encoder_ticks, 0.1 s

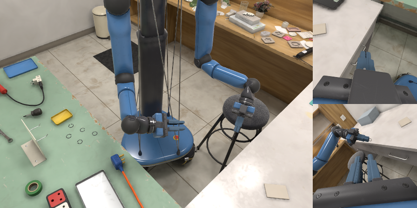R joints 7 9 92 77 -95 129, 510 -54 208, 9 97 -24, 87 -19 -45, 16. L joints 21 0 103 46 -78 -69, 541 225 121, 59 -53 -61, -71 -70 -8, 1. Torso joints 703. Base. Camera 1107 -368 1018, -66 22 -72, 29 96 2
2132,2154,3098,2920,969,3512,16,2290,2044,3219,2576,1166,1264,1,703,0,0,2048

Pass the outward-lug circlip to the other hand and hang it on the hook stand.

2113,2162,3074,2932,985,3490,16,2307,2077,3171,2661,1102,1259,0,703,0,0,2048
